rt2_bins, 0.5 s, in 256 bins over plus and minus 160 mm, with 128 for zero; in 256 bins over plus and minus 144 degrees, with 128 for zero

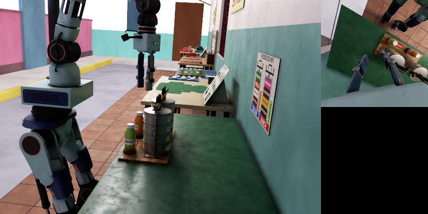R 413 -151 352, -1 1 -100, -68 73 1, 47. Base. Camera 607 -1243 548, -11 96 -25, 99 13 5

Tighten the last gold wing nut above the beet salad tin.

0 117 97 134 128 128 128 107 128 128 128
